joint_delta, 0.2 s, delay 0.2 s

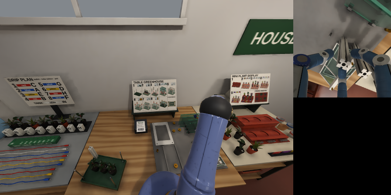R joints 29 38 -16 94 13 50 41, 439 -325 134, -1 0 -100, -1 -100 0, 38, tips 0 -27 147, 24 14 147, -23 14 147. Torso joints 585. Base. Camera 27 143 805, 81 -8 -58, -9 -100 0

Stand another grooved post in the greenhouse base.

R504517506505505478491501t500501500i500500500m499500500
